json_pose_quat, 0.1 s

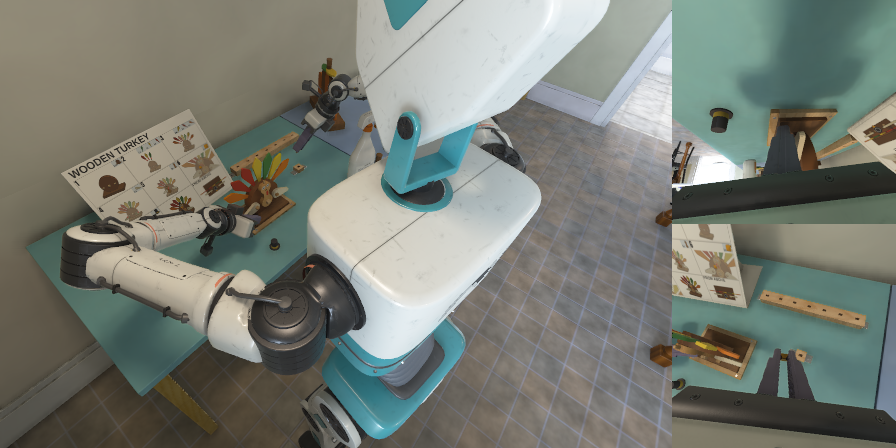R 646 -232 137, 38 30 -88, 36 -92 -16, 13. L 539 20 33, 30 -66 -68, 91 41 1, 0. Base. Camera -101 334 820, 45 -48 -75, -66 -74 7
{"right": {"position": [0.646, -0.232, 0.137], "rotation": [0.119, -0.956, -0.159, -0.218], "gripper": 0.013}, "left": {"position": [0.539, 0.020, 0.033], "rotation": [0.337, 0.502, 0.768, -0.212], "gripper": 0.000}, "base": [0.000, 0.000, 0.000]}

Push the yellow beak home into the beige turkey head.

{"right": {"position": [0.618, -0.208, 0.167], "rotation": [0.188, -0.911, -0.218, -0.296], "gripper": 0.000}, "left": {"position": [0.533, 0.023, 0.015], "rotation": [0.320, 0.504, 0.774, -0.210]}}
